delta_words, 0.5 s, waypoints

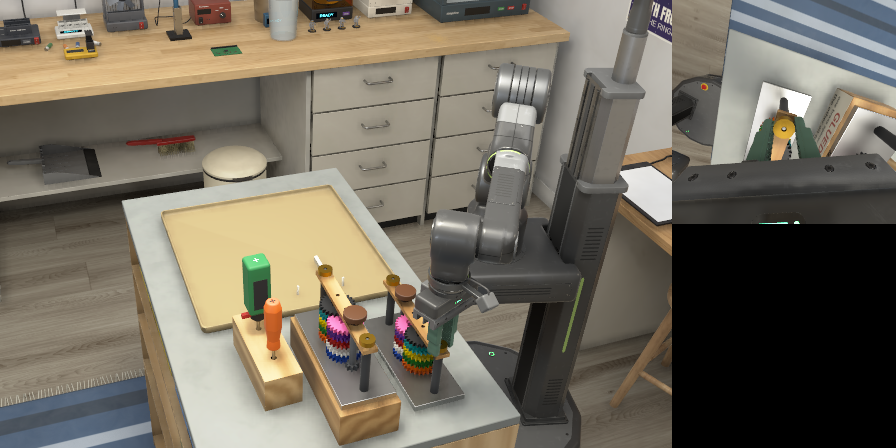R 211 956 1101, 1 100 0, -73 0 -68, 25. Base. Camera 1084, 2 55 84, 100 -3 0

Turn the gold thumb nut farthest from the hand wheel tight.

R left 1 up 1 away 2 tipaway 1 cw 61 close 25 B500500500
